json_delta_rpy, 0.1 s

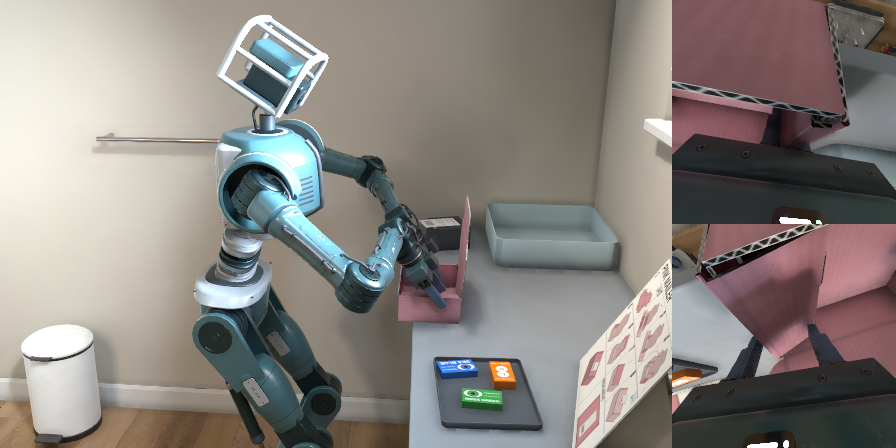R 462 -45 865, 57 12 -81, 0 99 14, 64. L 468 162 824, 57 0 -82, 3 100 2, 9. Base. Camera 389 -1756 1599, -10 95 -31, 99 11 0

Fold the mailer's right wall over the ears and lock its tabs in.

{"right": {"position": {"x": -0.2, "y": -2.6, "z": -7.7}, "rotation": {"roll": -2.0, "pitch": 0.0, "yaw": -0.6}, "grip": 0.40}, "left": {"grip": 0.07}}
